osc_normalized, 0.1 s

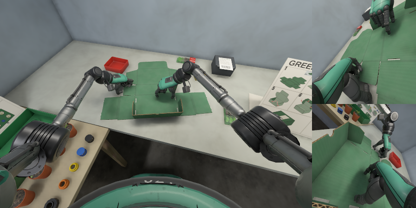R 550 -34 17, 3 0 -100, 8 100 1, 47, tips 16 3 124, 14 86 125, 6 44 73, -10 40 65, -21 39 58. L 609 197 -2, 7 -6 -100, -69 72 -9, 27, tips 17 -18 106, 16 -76 108, 6 -43 74, -10 -40 66, -22 -39 60. Base. Head 1 51. Camera 101 2 569, 58 2 -81, 2 -100 0

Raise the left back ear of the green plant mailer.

[0.000, 0.000, 0.000, 0.000, 0.000, 0.000, 0.00, 0.000, 0.000, 0.000, 0.000, 0.000, 0.000, 0.000, 0.000, 0.000, 0.000, 0.000, 0.000, 0.000, 0.000, 0.000, 0.001, -0.026, 0.006, 0.005, 0.000, -0.006, 0.44, 0.000, 0.000, 0.000, 0.000, 0.000, 0.000, 0.000, 0.000, 0.000, 0.000, 0.000, 0.000, 0.000, 0.000, 0.000, 0.000, 0.000, 0.000, 0.000, 0.000]
